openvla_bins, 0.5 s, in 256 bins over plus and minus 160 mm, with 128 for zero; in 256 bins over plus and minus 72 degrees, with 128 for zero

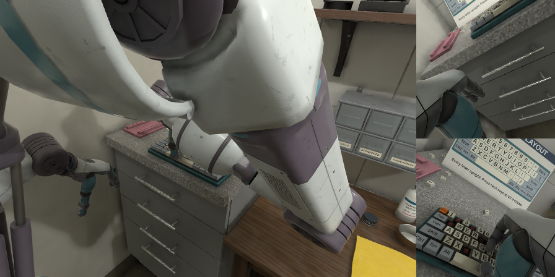R -77 57 806, -6 88 46, 66 -31 69, 9, tips 24 37 133, 26 78 134, 9 54 90. L -350 186 779, -8 87 49, -36 43 -83, 119, tips 22 14 152, 30 -130 154, 6 -130 154. Base. Camera 1332, 7 -88 -47

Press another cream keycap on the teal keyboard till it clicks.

119 128 114 119 123 135 20 128 128 128 128 128 128 128 128 129 128 128 128 128 128 128 255 128 128 128 128 128 128 128 128 128 128 128 128
